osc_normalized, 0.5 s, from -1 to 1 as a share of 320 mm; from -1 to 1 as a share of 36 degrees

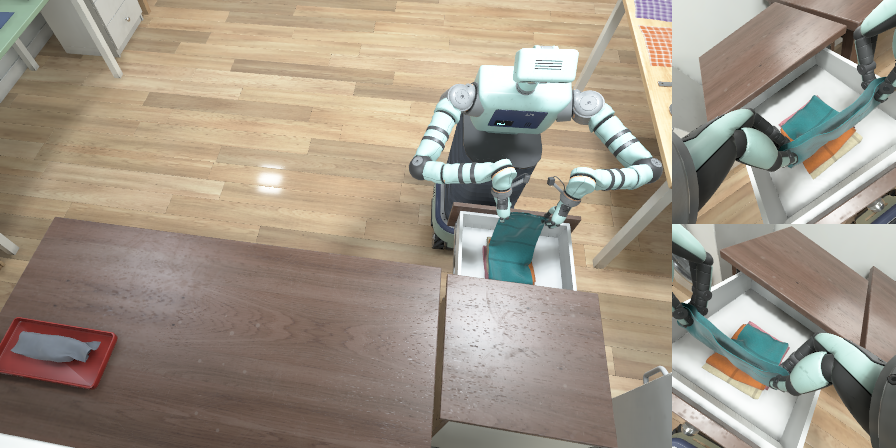R 525 -40 874, -29 27 -92, 95 -4 -31, 0, tips 12 31 105, 14 42 105, 5 40 106. L 530 94 874, -32 -24 -92, -95 4 31, 0, tips 12 -32 105, 16 -43 105, 3 -40 105. Base. Camera 1473 -466 2284, -52 -10 -85, -13 99 -4

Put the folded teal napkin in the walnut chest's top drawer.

[-0.158, 0.006, -0.101, 0.006, 0.177, 0.010, 1.00, 0.000, 0.000, 0.000, 0.000, 0.000, 0.000, 0.000, 0.000, 0.000, -0.157, 0.006, -0.100, 0.007, 0.168, 0.004, 1.00, 0.000, 0.000, 0.000, 0.000, 0.000, 0.000, 0.000, 0.000, 0.000, 0.000, 0.000, 0.000]
